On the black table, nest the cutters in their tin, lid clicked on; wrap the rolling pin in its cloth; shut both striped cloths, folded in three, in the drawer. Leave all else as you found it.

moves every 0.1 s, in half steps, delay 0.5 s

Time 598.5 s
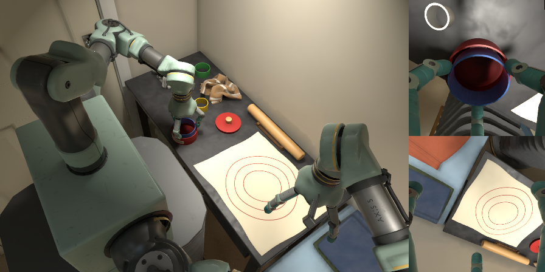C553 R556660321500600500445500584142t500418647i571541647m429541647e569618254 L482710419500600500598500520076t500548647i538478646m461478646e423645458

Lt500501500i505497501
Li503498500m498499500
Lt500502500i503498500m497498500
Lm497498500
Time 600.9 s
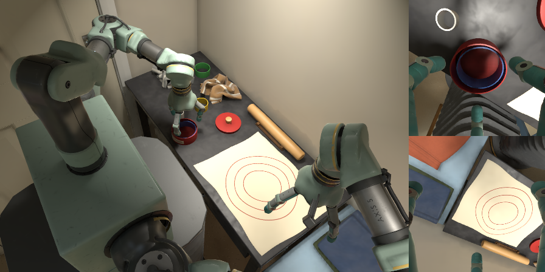C553 R556660321500600500445500584142t500418647i571541647m429541647e569618254 L482703421500600500597500523091t500554647i547474647m454474646e422642458

L516488583502452499500
L516488583502452499500
L516488583502452499500
L516488583500452500500
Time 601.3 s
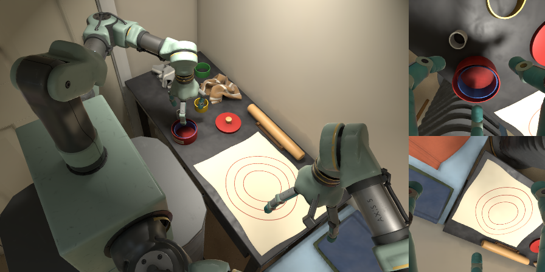C553 R556660321500600500445500584142t500418647i571541647m429541647e569618254 L484700430500600499592500540091t500554647i547474647m454474646e419640459

L516488583500452500500
L516488583500452500500
L516490583502452501500
L515490585502452501500
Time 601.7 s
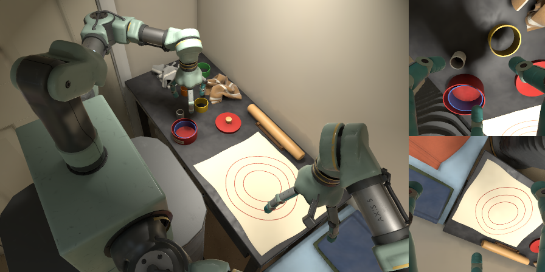C553 R556660321500600500445500584142t500418647i571541647m429541647e569618254 L487699444500600499577501564091t500554647i547474647m454474646e418639459

L512494588502452501500
L511498593502452499500t500499500i499500500m501500501
L508504598502452499500
L508510602502452499500m501501500
